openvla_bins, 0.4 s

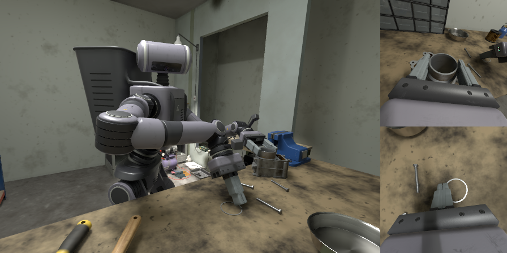R 134 200 512, 30 89 -35, -84 7 -54, 1. L 294 93 729, 28 42 -86, -95 2 -30, 66. Camera 297, 3 -99 -17

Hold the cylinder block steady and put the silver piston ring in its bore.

128 120 127 131 122 126 7 128 128 128 128 128 128 151
